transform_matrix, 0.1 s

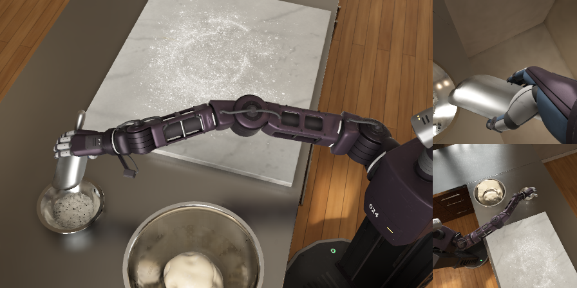R 726 -496 164, 36 -52 -78, 84 -18 51, 59, tips 13 3 104, 17 77 105, 3 72 105, -10 70 102, -23 72 92. Camera 816 290 1229, -32 -49 -81, -86 50 4
matrix: 0.405 0.842 0.356 0.726 0.835 -0.183 -0.518 -0.496 -0.371 0.508 -0.778 0.164; gripper: 0.059; thumb: 0.013 0.003 0.104; index: 0.017 0.077 0.105; middle: 0.003 0.072 0.105; ring: -0.010 0.070 0.102; little: -0.023 0.072 0.092

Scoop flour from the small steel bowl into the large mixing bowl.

matrix: 0.405 0.842 0.356 0.725 0.835 -0.183 -0.519 -0.496 -0.372 0.507 -0.777 0.164; gripper: 0.045; thumb: 0.016 0.046 0.096; index: 0.017 0.048 0.102; middle: 0.004 0.060 0.103; ring: -0.010 0.064 0.102
